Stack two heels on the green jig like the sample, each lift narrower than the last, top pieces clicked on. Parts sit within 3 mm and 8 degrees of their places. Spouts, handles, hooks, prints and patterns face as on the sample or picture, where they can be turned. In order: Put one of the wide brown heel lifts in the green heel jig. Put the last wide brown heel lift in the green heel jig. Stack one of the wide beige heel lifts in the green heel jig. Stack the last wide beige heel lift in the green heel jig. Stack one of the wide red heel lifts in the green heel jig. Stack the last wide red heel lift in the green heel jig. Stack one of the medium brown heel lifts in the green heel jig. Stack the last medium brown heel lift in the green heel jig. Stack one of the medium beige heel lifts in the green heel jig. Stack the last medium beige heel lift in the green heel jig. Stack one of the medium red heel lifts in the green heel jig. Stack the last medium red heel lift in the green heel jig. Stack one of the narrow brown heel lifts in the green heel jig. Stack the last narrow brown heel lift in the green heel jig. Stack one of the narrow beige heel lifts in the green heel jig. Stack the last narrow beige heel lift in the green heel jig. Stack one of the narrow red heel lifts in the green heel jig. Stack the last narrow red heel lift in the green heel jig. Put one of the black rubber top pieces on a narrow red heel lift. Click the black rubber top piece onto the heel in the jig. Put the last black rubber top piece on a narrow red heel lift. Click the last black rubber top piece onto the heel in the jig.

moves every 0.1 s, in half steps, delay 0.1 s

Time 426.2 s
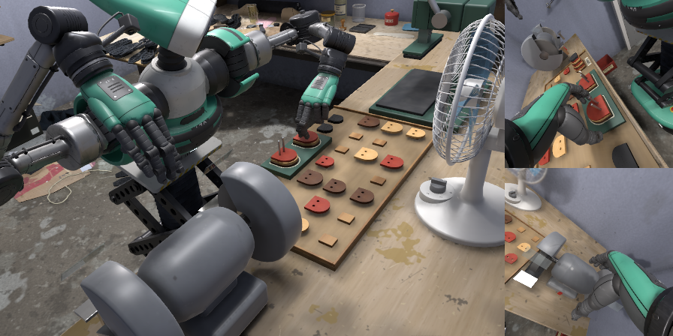C534 R452587390500600501579501439096t515488623i521606624m504606625r487607622l472604602e373598402 L528642498498600498562502579070t515496624i524411626m506411626r490459561l479460555e532609597

L607502532r500500502l500500502e503496501
L607506541r500500502l500500502
L602506550l501501502
L590510558
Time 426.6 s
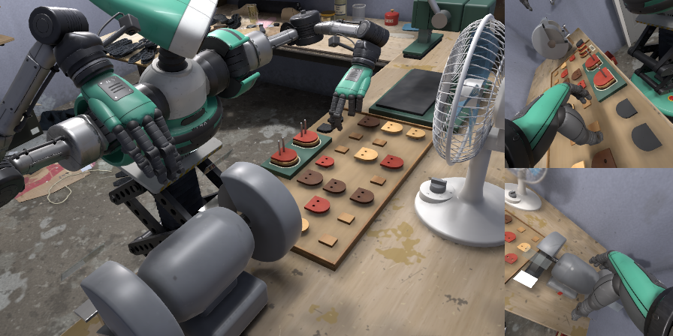C534 R452587390500600501579501439096t515488623i521606624m504606625r487607622l472604602e373598402 L550642505498600498562503579071t515496624i524410626m506410626r490459565l478460559e532609597

L576514560r500501501
L551516549
L528516533
L512510517
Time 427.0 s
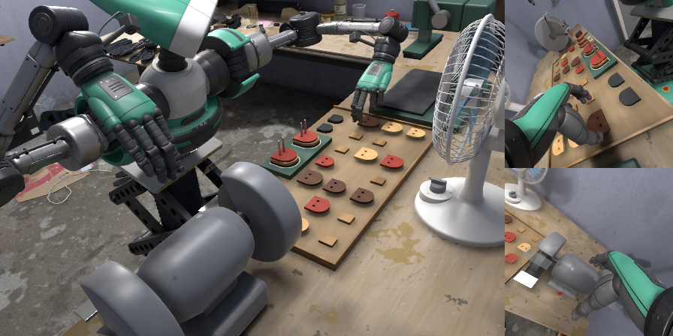C534 R452587390500600501579501439096t515488623i521606624m504606625r487607622l472604602e373598402 L564645516498600498562503579071t515497624i524410626m506410626r490460566l479461559e531610598

hold
hold
hold
L500514500t500495500i500503500m500505500
L500528500
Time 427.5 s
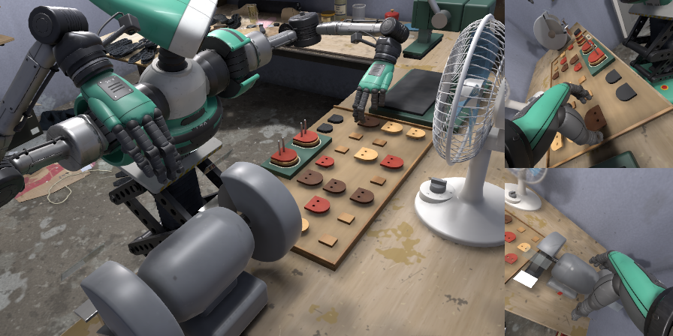C534 R452587390500600501579501439096t515488623i521606624m504606625r487607622l472604602e373598402 L565646518499600499562502579071t515497624i524410626m506410626r490460566l479461559e531610598

L500528500t500495500i500503500
L500520500t500495500i500504500m500505500
Lt500495500m500505500
L498504501i500504500m500505500
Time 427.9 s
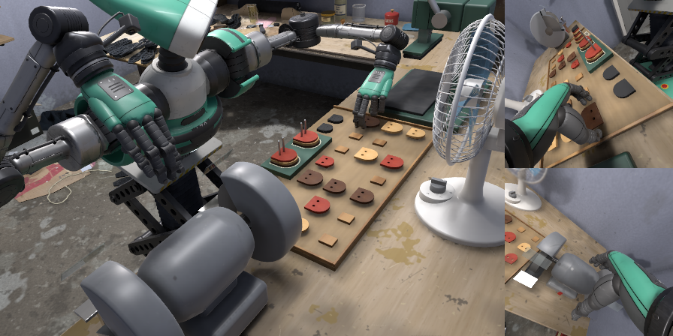C534 R452587390500600501579501439096t515488623i521606624m504606625r487607622l472604602e373598402 L565651518499600499562502579061t515491624i524414626m506416626r490460566l479461559e531611599

Lt499496500i500504500m500506500
Lt499496500i500504500m500506500
L500500500t500496500i500505500m500506500
Lt500501500i500505500m500500499
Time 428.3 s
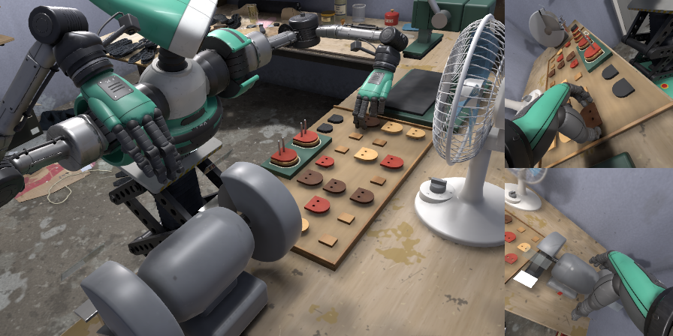C534 R452587390500600501579501439096t515488623i521606624m504606625r487607622l472604602e373598402 L565652518499600499562502579051t515487624i524419626m506422626r490460566l479461559e531611599

Li500505500
Li500506500
Li500506500
L500496500t500494500i500502500m500502500
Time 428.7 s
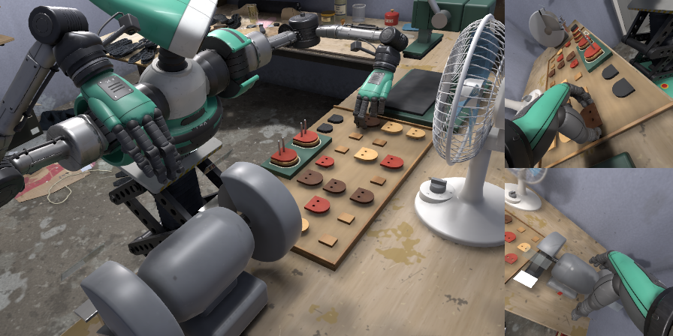C534 R452587390500600501579501439096t515488623i521606624m504606625r487607622l472604602e373598402 L565652518499600499562502579050t515489624i524424626m506422625r490460566l479461559e531611599

L500482500t501487499i499503499m500505499r500500498l500500498
L497466499t501482498i499505499m500507499r500500497
L489444494t501485498i499507498l501500497
L477430488t501485498i499510498m500508498r500500497
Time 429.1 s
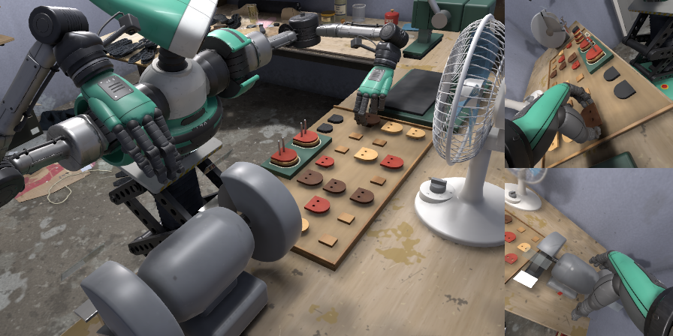C534 R452587390500600501579501439096t515488623i521606624m504606625r487607622l472604602e373598402 L565647518499600499562502579047t515486624i524424626m506423625r490460564l479461558e531611598

L456434476r500500497l501499497
L434448462t501485498e502484499
L417464454i499509499m500507499r500500497l500500498
L410478451r500500497l500500498
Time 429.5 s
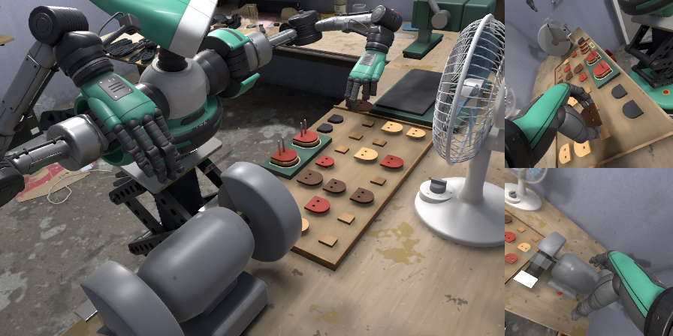C534 R452587390500600501579501439096t515488623i521606624m504606625r487607622l472604602e373598402 L554635511499600499562502579047t515486624i524425625m506424625r490460561l479460555e531608598

L406492448
L408496448
L411500450r499499498l500499498
L420500455e512488483
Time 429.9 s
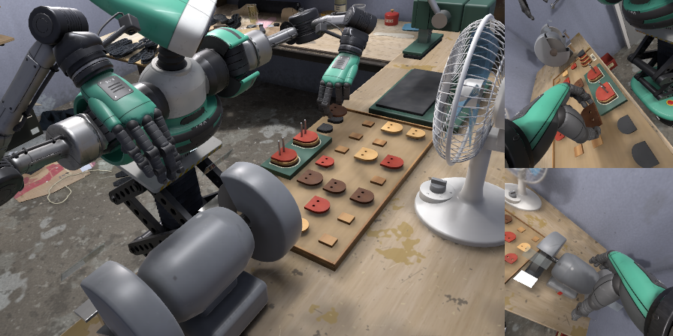C534 R452587390500600501579501439096t515488623i521606624m504606625r487607622l472604602e373598402 L537633502499600499562501579047t515486624i524425626m506424625r491460558l479460553e532607596

L439502467e511486486
L461502478r500498499l500499499
L482502490
L495498498
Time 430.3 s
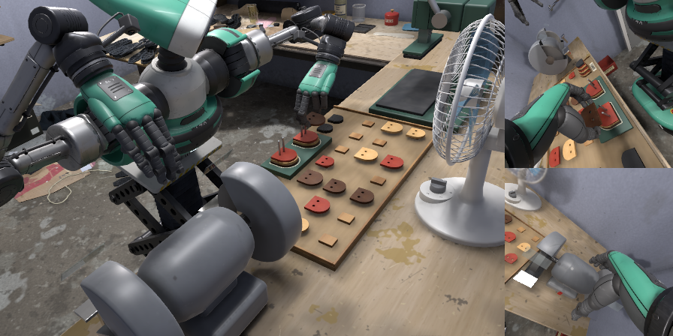C534 R452587390500600501579501439096t515488623i521606624m504606625r487607622l472604602e373598402 L523633494499600499562502579047t515486624i524425626m506424625r490459557l478459551e534605593

hold
hold
L500488500
L500480500499500498500
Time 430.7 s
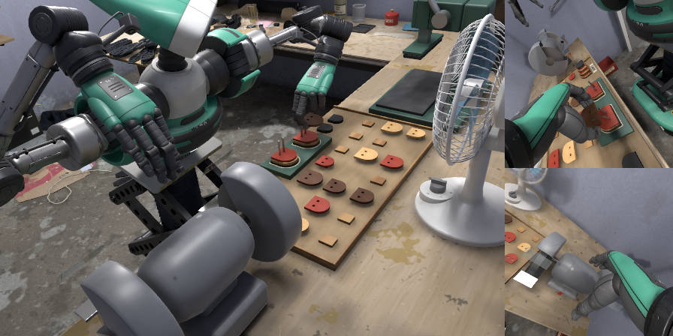C534 R452587390500600501579501439096t515488623i521606624m504606625r487607622l472604602e373598402 L523633494498600498562502579047t515486624i524425626m506424625r490458556l478459551e534605593

L498484501494498492500
L496498500487498486500
L494510501485498482500
L495518502486498484500
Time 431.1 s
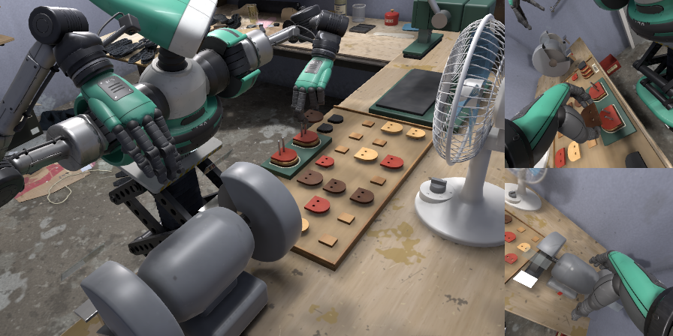C534 R452587390500600501579501439096t515488623i521606624m504606625r487607622l472604602e373598402 L522631494504600494561502579047t515486624i524425626m506424625r490458556l478459551e533605595

L498514501491498491500
L500506500497500497500
L500500500
hold
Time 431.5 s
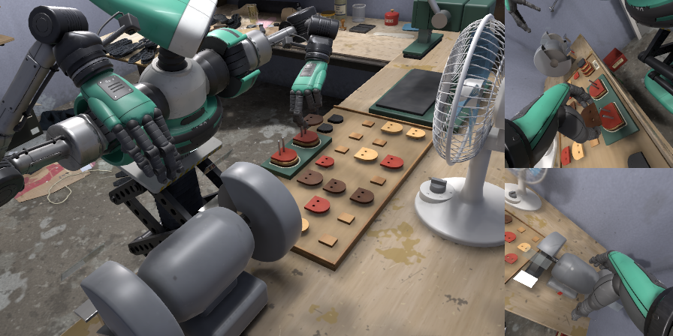C534 R452587390500600501579501439096t515488623i521606624m504606625r487607622l472604602e373598402 L522633494511599488561503580047t515486624i524425626m506424625r490458556l478459551e531607598

L496498502
L485500511
L474502521500502500500
L479504516
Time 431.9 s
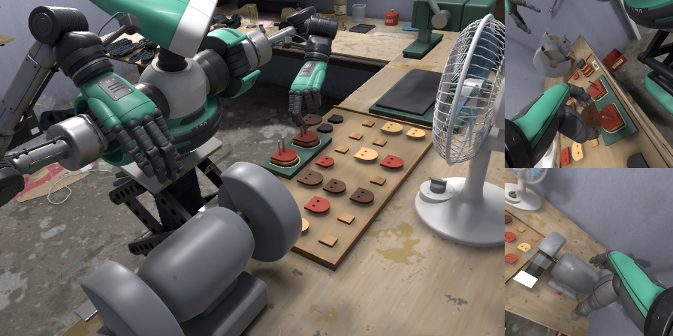C534 R452587390500600501579501439096t515488623i521606624m504606625r487607622l472604602e373598402 L521633495511599488561503579047t515486624i524425626m506424625r490458556l478459551e530607599

L490506507
L500508500
L502512499
L500524500
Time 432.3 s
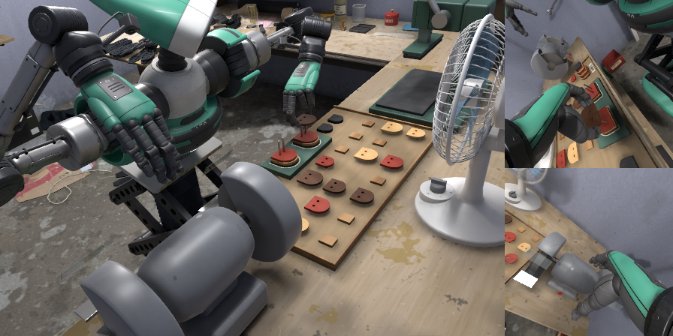C534 R452587390500600501579501439096t515488623i521606624m504606625r487607622l472604602e373598402 L518634497511599487561503579047t515486624i524425626m506424625r490458556l478459551e529608601

L500538500
L500548500
L500542500
L500524500
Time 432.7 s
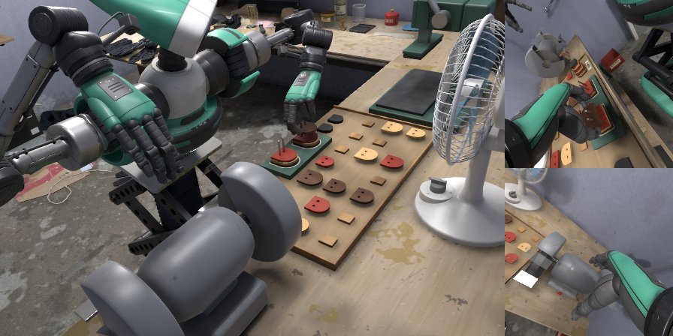C534 R452587390500600501579501439096t515488623i521606624m504606625r487607622l472604602e373598402 L518641497511599488561503579047t515486624i524425626m506424625r490458556l478459551e528609602

L500508500
hold
hold
L500500500t501488499i500506499m500506499r500499500
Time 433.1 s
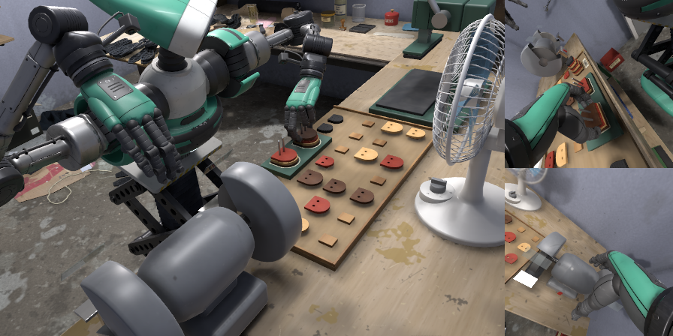C534 R452587390500600501579501439096t515488623i521606624m504606625r487607622l472604602e373598402 L518645497511599487561503579047t515486624i524425626m506424625r490458556l478459551e528610603

L500502500t500496500i500502500m500502500
Lt500501500i500499500m500499500r500501500
L500502500t500501500r500501500
L500498500t500502500i500498500m500498500
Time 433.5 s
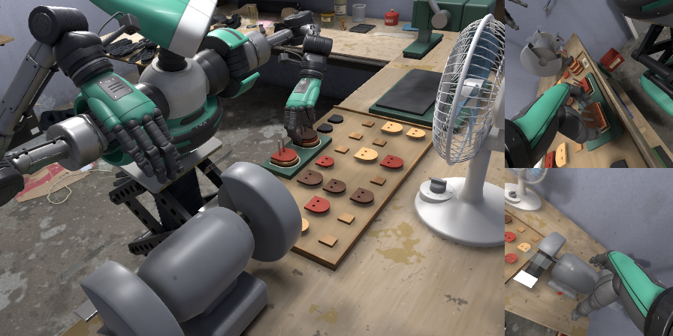C534 R452587390500600501579501439096t515488623i521606624m504606625r487607622l472604602e373598402 L518645497511599487561503579049t515488625i524424626m506423626r490458556l478459551e528610603

L501492497t500502500i500497500m500497500
L503480488t500505500i500493500m500493500r500500501l500501501
L505470473t500509500i500487500m500489500r500502503l501503503
L509474443503500501500m500490500r500501506l500502505
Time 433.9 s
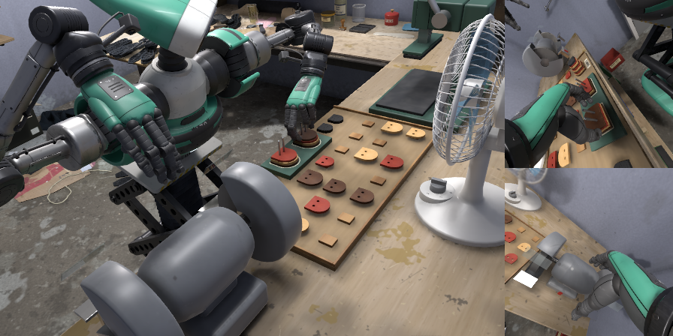C534 R452587390500600501579501439096t515488623i521606624m504606625r487607622l472604602e373598402 L519642495511599488561503579058t515492625i524419626m506418626r490458557l478459551e529610601

L511486414504500505500t500503500e555464409
L507504396506502508500r500500503l500500503
L502514389509502509500r500500502l500499503
L496524394509500511500r500500502
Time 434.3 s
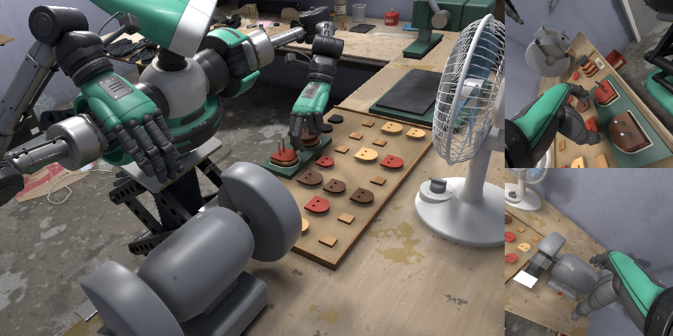C534 R452587390500600501579501439096t515488623i521606624m504606625r487607622l472604602e373598402 L520641477507599492562502578071t515497625i524410626m506410625r490460562l478461556e539604584

L490526406507500510500l501500502
L487522429506500508500r500500502
L488516455505500506500r500500502l501500501e505496445
L493508479502500504500l500500501
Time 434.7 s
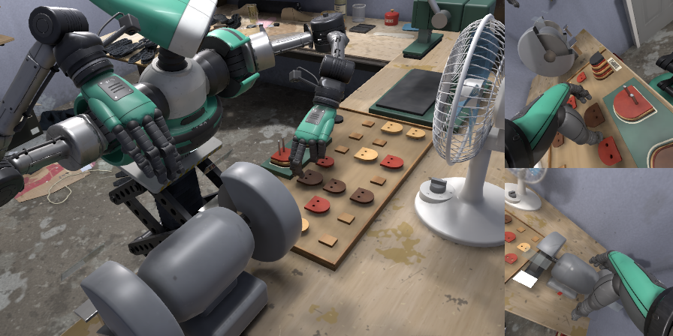C534 R452587390500600501579501439096t515488623i521606624m504606625r487607622l472604602e373598402 L518646459500600498562501578071t515496625i524410626m506410625r490460564l479461559e545603562

hold
L500500500
hold
L500502500t500498500i500501500m500503500
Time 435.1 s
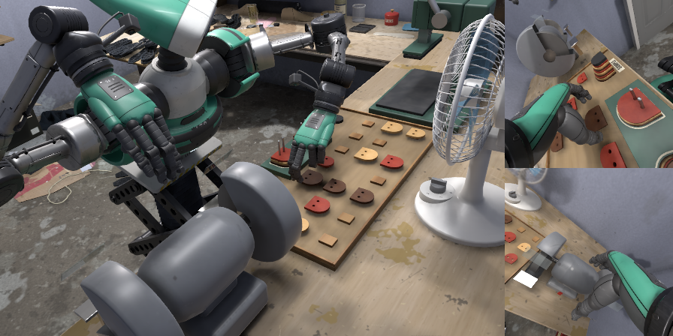C534 R452587390500600501579501439096t515488623i521606624m504606625r487607622l472604602e373598402 L518646458499600499562502578071t515496625i524410626m506410625r490460566l479461559e545602559

L501514502t500496500i500503500m500505500
L501528502
L501528502t500496500i500503500m500505500
L501520502t500496500i500503500m500505500
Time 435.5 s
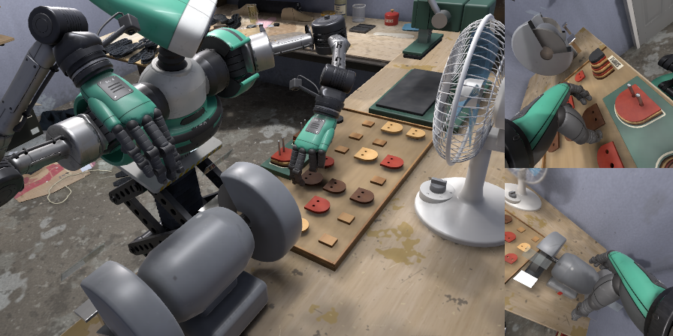C534 R452587390500600501579501439096t515488623i521606624m504606625r487607622l472604602e373598402 L518651458499600499562502578064t515493625i524413626m506415626r490460566l479461559e545604559

L500510500t500496500i500503500m500505500
L498504501t500496500i500504500m500505500
Lt500496500i500504500m500505500
Lt500496500i500504500m500505500
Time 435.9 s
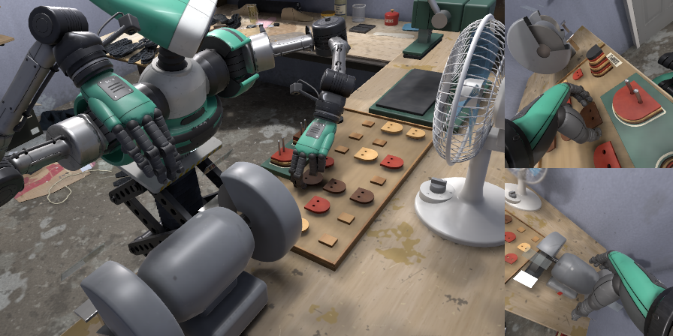C534 R452587390500600501579501439096t515488623i521606624m504606625r487607622l472604602e373598402 L518652458499600498562502578055t515489625i524416626m506420626r490460566l479461559e545605559

Lt500496500i500505500m500506500
Lt500501500i500505500m500500499
Li500505500
Li500506500
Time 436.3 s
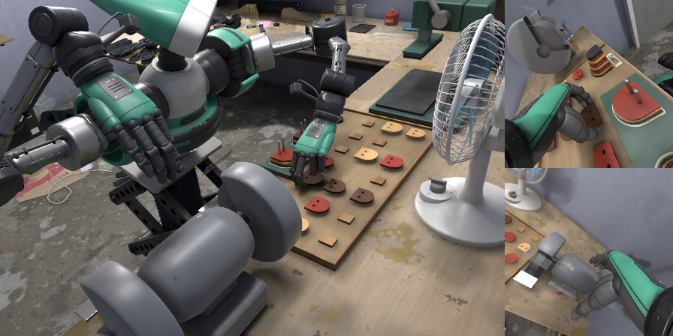C534 R452587390500600501579501439096t515488623i521606624m504606625r487607622l472604602e373598402 L518652458499600498562502578051t515488625i524422626m506423625r490460566l479461559e545605559

Li500506500
L500496500t500498500i500501500
L501480502t500491499i499502499m500503500r500500499l500500499
L498462505t501485499i499504499m500505500r500500497l500500497
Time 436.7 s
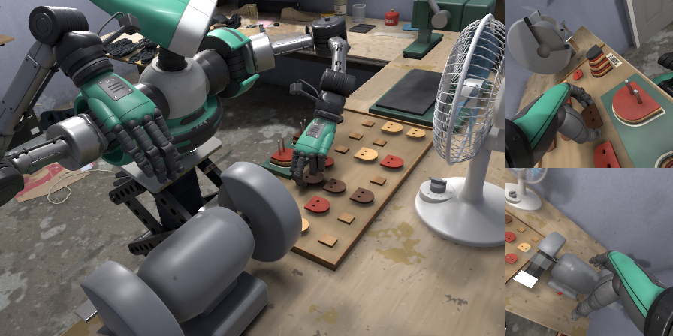C534 R452587390500600501579501439096t515488623i521606624m504606625r487607622l472604602e373598402 L518651458499600499562502578050t515488625i524425626m506423625r490460565l479461559e545604559

L492442521t501484498i499508498m500506499l501500497e495476518
L482430541r500500497e492470535
L466434560t501485498i499510498m500508498r500500497l501499498e488474552
L454450567l501499498
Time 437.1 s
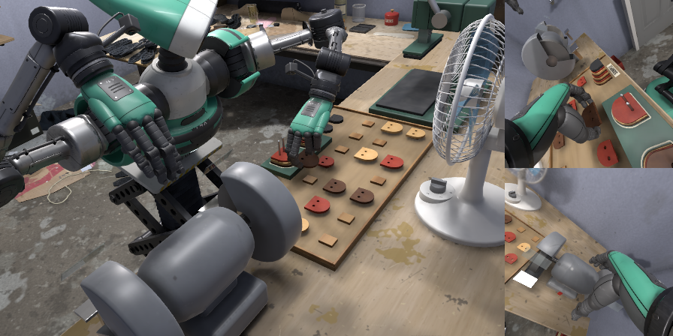C534 R452587390500600501579501439096t515488623i521606624m504606625r487607622l472604602e373598402 L515639464499600498562502578047t515486624i524425625m506423625r490460562l479461556e544600563

L458468557r500500497l500500498
L469482538501498502500r500500497l500500498
L484492518
Lr499499498l500499498
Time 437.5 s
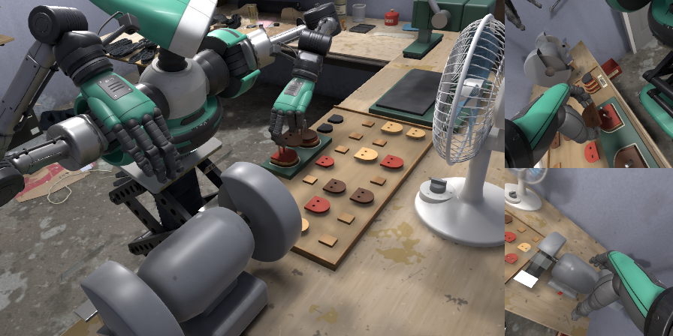C534 R452587390500600501579501439096t515488623i521606624m504606625r487607622l472604602e373598402 L507633474499600498561503579047t515486624i524425625m507424625r491460559l479460554e542599573

hold
hold
L500490500r500499499l500499499
L500480500499500498500
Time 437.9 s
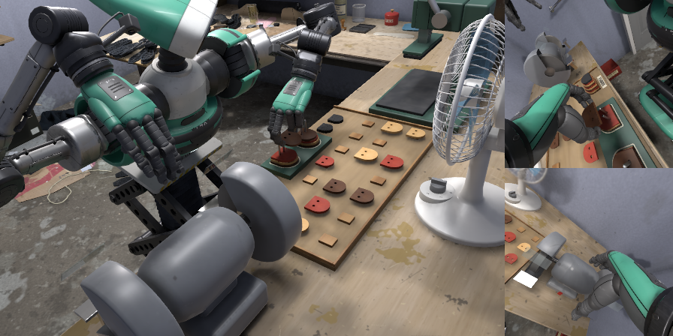C534 R452587390500600501579501439096t515488623i521606624m504606625r487607622l472604602e373598402 L507633474498600498561502579047t515486624i524425625m507424625r490459557l478459552e542599574

L498484501491500489500
L495496502485500481500r500499499l500500499
L495512502480500476500
L495520502481500478500
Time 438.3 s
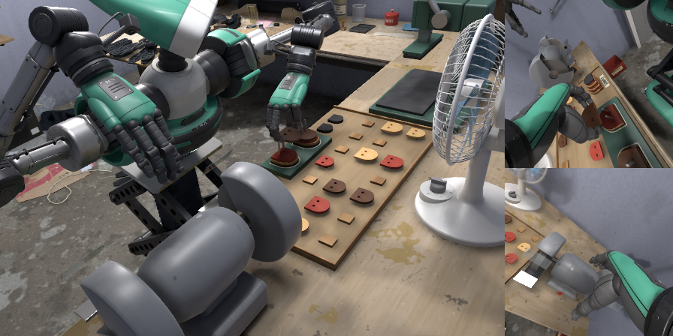C534 R452587390500600501579501439096t515488623i521606624m504606625r487607622l472604602e374598402 L507631474508599491562503579047t515486624i524425625m507424625r490458556l478458551e541598576

L496514502487500486500
L498504501
L500500500
hold
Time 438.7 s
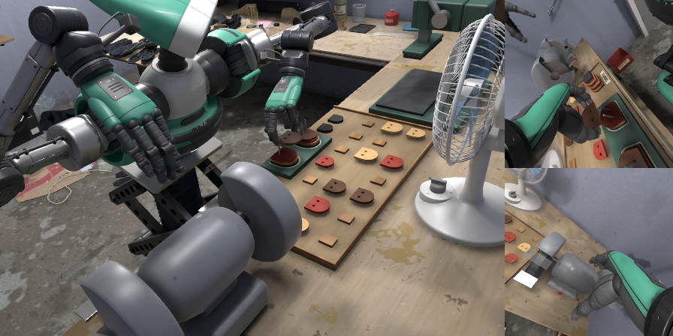C534 R452587390500600501579501439096t515488623i521606624m504606625r487607622l472604602e373598402 L507633474516597483562503579047t515486624i524425625m507424625r490458556l478458551e540599579

L497500503
L484500514
L472500521e492494517
L479502516
L492504506
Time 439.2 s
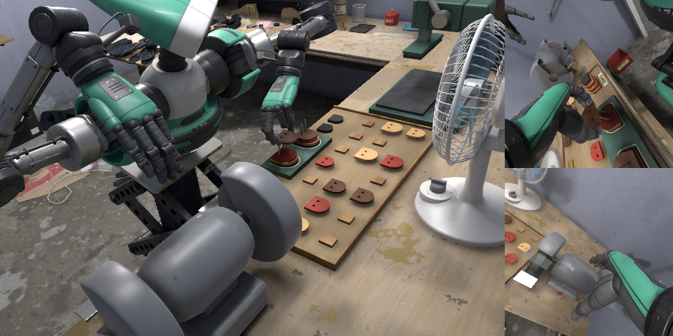C534 R452587390500600501579501439096t515488623i521606624m504606625r487607622l472604602e374598402 L504634476516597483562503579047t515486624i524425625m507424625r490458556l478458551e539599581

L498508501
L500514500
L500524500
L500536500
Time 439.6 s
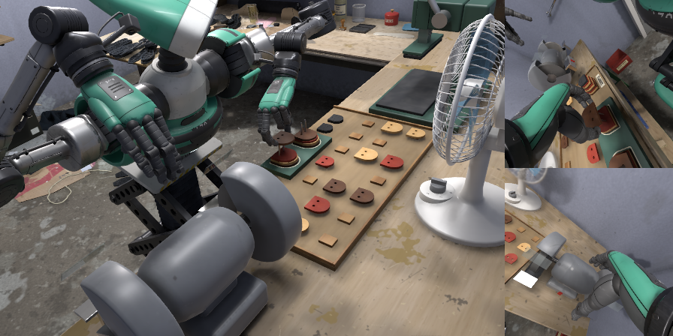C534 R452587390500600501579501439096t515488623i521606624m504606625r487607622l472604602e373598402 L503635477516597483562503579047t515486624i524425625m507424625r490458556l478458551e539599582

L500542500
L500540500
L501526502
hold
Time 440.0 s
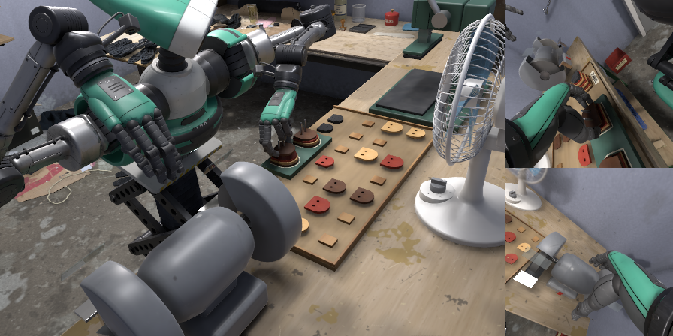C534 R452587390500600501579501439096t515488623i521606624m504606625r487607622l472604602e373598402 L503644477516597483562503579047t515486624i524425625m507424625r490458556l478458551e539602582

hold
hold
L500500500t501492499i500505499m500504499
L500502500t500499500i500501500m500501500
L500504500t500501500i500499500m500499500
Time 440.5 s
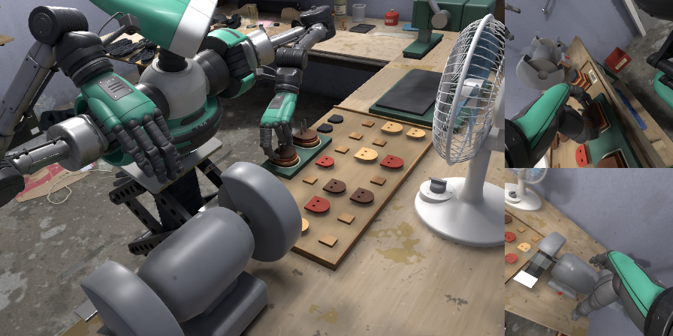C534 R452587390500600501579501439096t515488623i521606624m504606625r487607622l472604602e373598402 L503645477516597483562504579047t515487624i524425625m507424625r490458556l478458551e539603582

L500502500t500501500i500498500m500498500
L500498500t500502500i500497500m500497500
L503492501t500502500i500497500m500497500
L514482502t500508500i500490500m500491500r500500503l500501503
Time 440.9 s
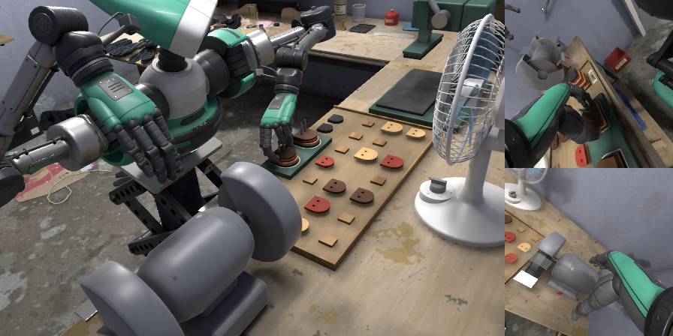C534 R452587390500600501579501439096t515488623i521606624m504606625r487607622l472604602e373598402 L503645477516597483562503579052t515489624i524422625m507421625r490458556l478458551e539603582

L530472504t500507500i500490500m500491500r500501504
L557474509501500502500t500505500r500503504l501502506
L582482515503500503500t500501500r500502505
L597490519504500505500r500500504l500500503e490508522
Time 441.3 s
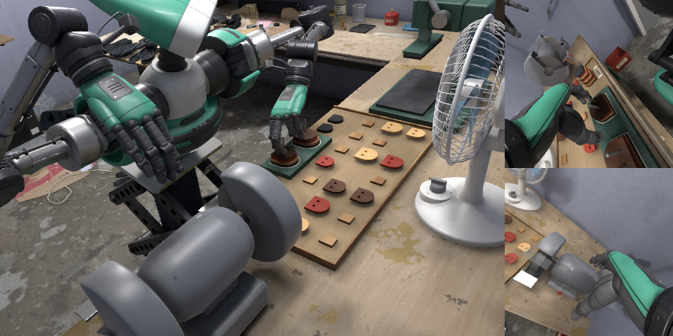C534 R452587390500600501579501439096t515488623i521606624m504606625r487607622l472604602e373598402 L512640479515597484562503579068t515496624i524412625m507412625r490460560l478460555e538603585

L603496523505500506500m500499500r500500504l500500502e490506522
L602502526505500506500l500500502
L601506529507500506500r500500502l501501502
L601508533507500506500
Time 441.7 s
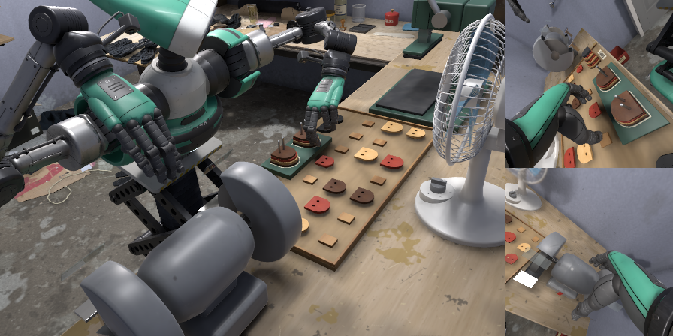C534 R452587390500600501579501439096t515488623i521606624m504606625r487607622l472604602e373598402 L533640484511599487562504579069t515495624i524412625m507411625r490460565l478461558e536605589

L600508536507500506500r500500501
L597510539507500506500
L594512543507500506500
L593512545505500506500e505498491
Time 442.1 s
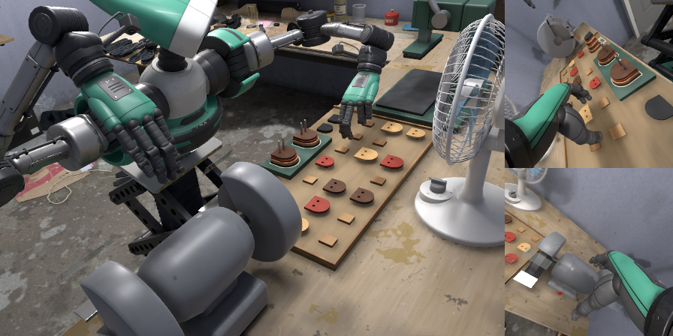C534 R452587390500600501579501439096t515488623i521606624m504606625r487607622l472604602e373598402 L554642492506599492562503579069t515495624i524412625m507411625r490460566l479461559e537607589

L590512549507500506500
L582512550507500506500
L570514547507500506500
L552510538506500504500
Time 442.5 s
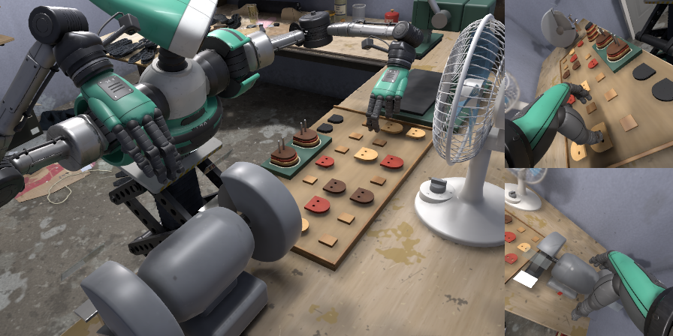C534 R452587390500600501579501439096t515488623i521606624m504606625r487607622l472604602e373598402 L572645502501600496562503579069t515495624i524412625m507411625r490460566l479461559e538607586

L534506526503500503500
L515502513503500501500
hold
hold
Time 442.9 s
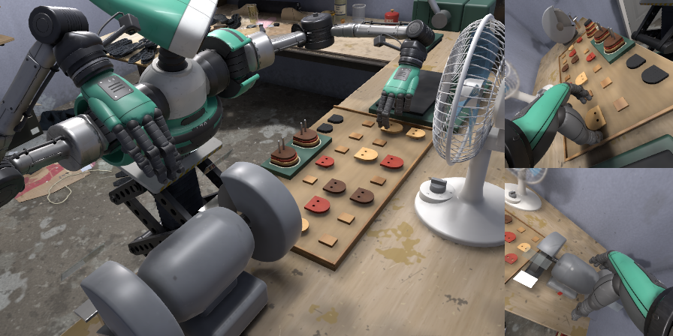C534 R452587390500600501579501439096t515488623i521606624m504606625r487607622l472604602e373598402 L578646507498600498562502579069t515495624i524412625m507411625r490460566l479461559e539608584

hold
L500514500t500495500i500506500m500505500
L500528500
L500530500i500506500m500505500
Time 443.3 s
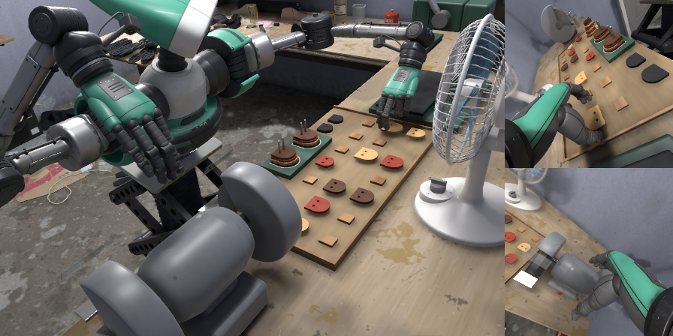C534 R452587390500600501579501439096t515488623i521606624m504606625r487607622l472604602e373598402 L578648507499600498561502579064t515493625i524415625m507413625r490460566l479461559e539608584

L500520500500502500500t500496500i500505500m500505500
L497510499t500496500i500505500m500505500
L499504498500500500500t500496500i500505500m500505500
L500500500t500496500i500505500m500505500
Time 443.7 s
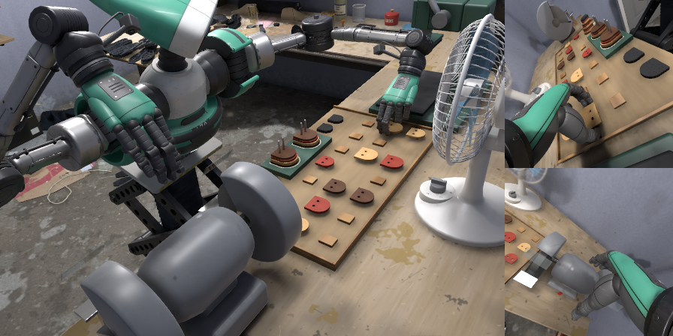C534 R452587390500600501579501439096t515488623i521606624m504606625r487607622l472604602e373598402 L578652507499600499562502578053t515488624i524421625m507420625r490460566l479461559e539610584

Lt500496500i500505500m500505500
Lt500496500i500505500m500505500
Lt500501500i500499500m500505500
Lt500495500i499501500m500501500
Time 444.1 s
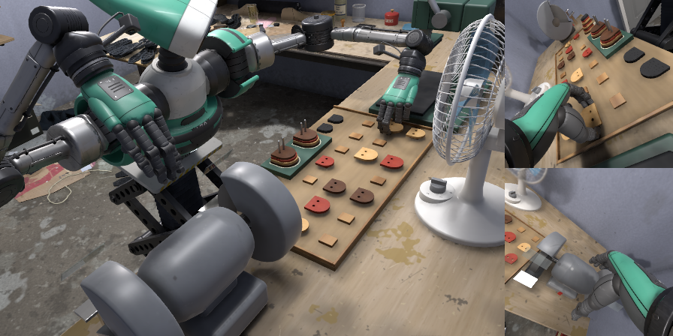C534 R452587390500600501579501439096t515488623i521606624m504606625r487607622l472604602e373598402 L578652507499600499562502579047t515487625i524426625m507424625r490460566l479461559e539610584

Lt501488499i499504499m500503499r500500497l500499498
Lt501483498i499507499m499505498l501500497
L500496500t501485498r500500497
L497480499t501484498i499509499m499508498r500500497l501499497
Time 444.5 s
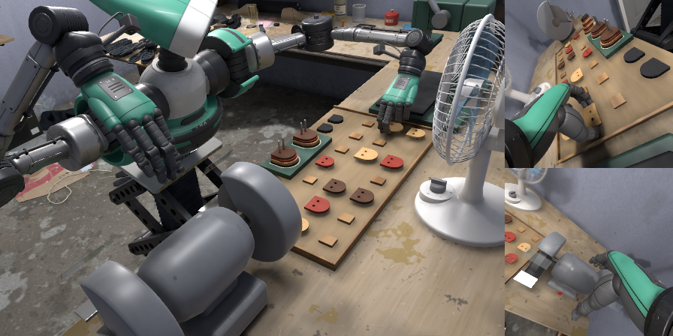C534 R452587390500600501579501439096t515488623i521606624m504606625r487607622l472604602e373598402 L578652507499600499562502579045t515485625i523425625m506424625r490460563l479461557e539610584

L492460497r500500497l500500498e498484501
L475440489m500508498l500500498e495476504
L454426481r500500497l500500498
L428432473
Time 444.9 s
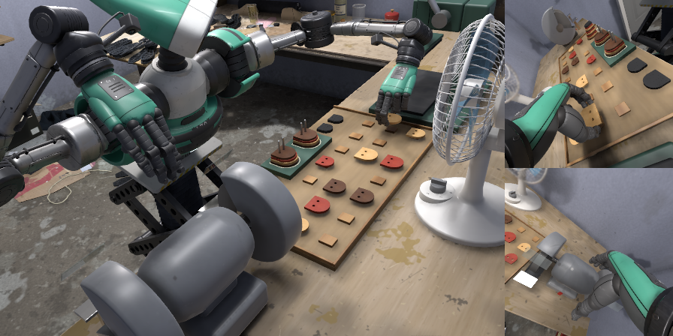C534 R452587390500600501579501439096t515488623i521606624m504606625r487607622l472604602e373598402 L573640505499600498562502579044t515485625i523426626m506425625r490460560l479461554e539606585

L409448469
L395464469t500484497r500499498l500499498
L390476471
L385486475
